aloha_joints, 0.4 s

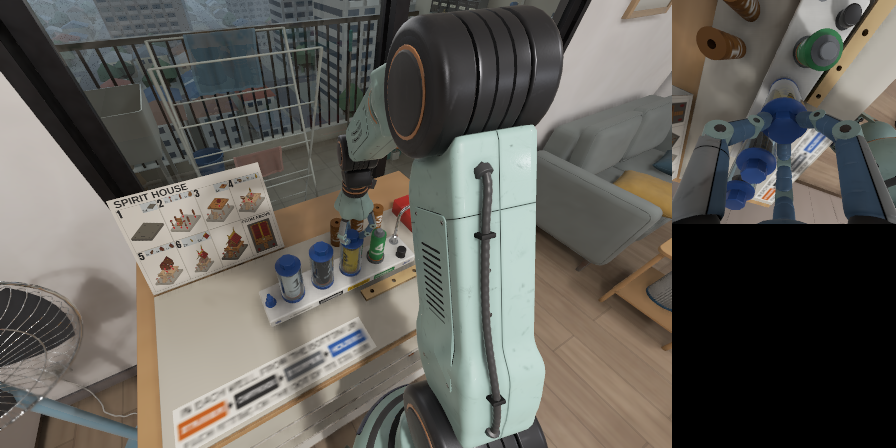R joints 24 19 111 3 45 165, 410 -182 202, 1 0 -100, -98 19 -1, 32, tips 0 -24 146, 21 12 146, -21 12 146. Torso joints 305. Base. Camera 35 160 749, 56 -43 -71, -61 -79 0
[0.416, 0.327, 1.930, 0.055, 0.786, 2.878, 0.23, 0.000, -0.024, 0.146, 0.021, 0.012, 0.146, -0.021, 0.012, 0.146, 0.305, 0.000, 0.000, 0.000]

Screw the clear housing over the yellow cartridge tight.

[0.416, 0.325, 1.933, 0.055, 0.785, 2.874, 0.12, 0.000, -0.013, 0.142, 0.007, 0.005, 0.140, -0.007, 0.002, 0.140, 0.305, 0.000, 0.000, 0.000]
